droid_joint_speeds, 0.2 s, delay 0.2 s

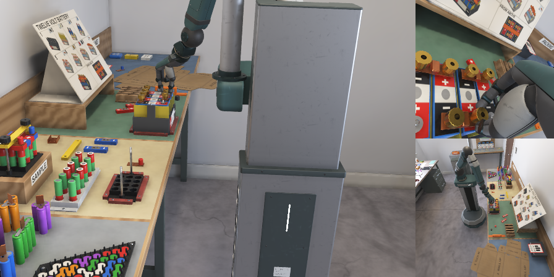R joints -48 37 123 -18 -1, 385 387 952, 2 0 -100, 65 76 1, 4, tips 4 32 123, 18 58 125, 6 45 70. Torso joints 746. Base. Camera -1255 207 1431, 93 1 -37, 3 -100 4

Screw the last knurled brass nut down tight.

[0.00, 0.01, -0.01, 0.00, 0.00, 0.85, -0.023, -0.005, -0.001, 0.014, 0.005, 0.000, 0.000, 0.000, 0.000, 0.000, 0.000, 0.000, 0.00]
